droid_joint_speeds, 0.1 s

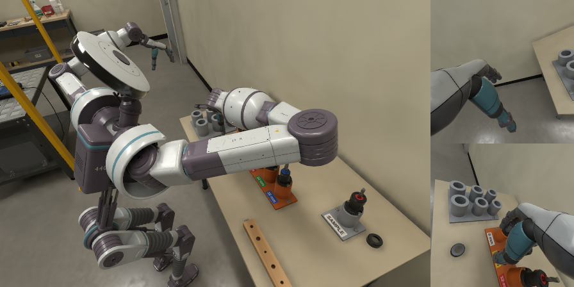R joints 142 49 -109 140 60 -64 73, 544 -49 192, 1 -2 -100, 89 46 0, 70, tips 21 12 153, 34 103 155, 9 103 154. L joints 99 96 -50 110 88 -71 16, 603 587 330, 0 0 -100, -100 0 0, 119, tips 22 14 152, 30 -130 154, 6 -130 154. Torso joints 385. Camera -47 -740 916, 44 59 -68, 74 -66 -10

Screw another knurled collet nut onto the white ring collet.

[-0.17, -0.05, -0.14, -0.04, 0.17, 0.77, -1.23, 0.41, 0.000, 0.000, 0.000, 0.000, 0.000, 0.000, 0.000, 0.000, 0.000, 0.00, 0.00, 0.00, 0.00, 0.00, 0.00, 0.00, 0.00, 0.000, 0.000, 0.000, 0.000, 0.000, 0.000, 0.000, 0.000, 0.000, 0.001]
